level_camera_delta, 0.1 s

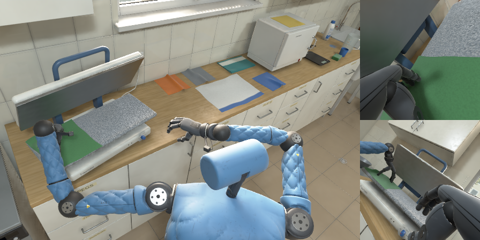R 61 826 816, -53 82 24, -74 -58 34, 45, tips 17 16 124, 26 78 125, 6 78 124, -15 78 121. L -462 907 792, -5 100 1, 27 2 -96, 96, tips 17 9 122, 29 -106 123, 6 -108 125, -18 -106 121. Camera 1911, 7 67 74, 99 -10 0

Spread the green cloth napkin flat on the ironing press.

R500500500500500500499t500500500i500500500m500500500r500500500 L477506477499500500500t500499500i500500500m500503501r500500500
